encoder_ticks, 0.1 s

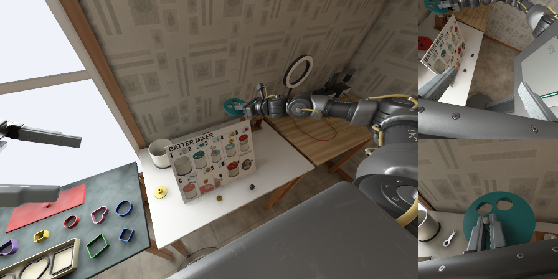R joints 72 74 -89 105 -11 -14 -96, 638 -419 297, 84 29 -45, 35 -94 5, 8. L joints 85 49 -32 138 -65 37 -55, 329 120 550, -11 -82 -56, -98 -2 21, 110. Torso joints 825. Base. Camera 123 -32 740, 62 -27 -74, -41 -91 0
2866,2885,1033,3243,1926,1889,950,8,3016,2601,1687,3622,1314,2466,1426,110,825,0,0,2048

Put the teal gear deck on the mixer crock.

2903,2820,1032,3286,1872,1767,1020,0,3017,2602,1688,3621,1314,2467,1427,110,825,0,0,2048
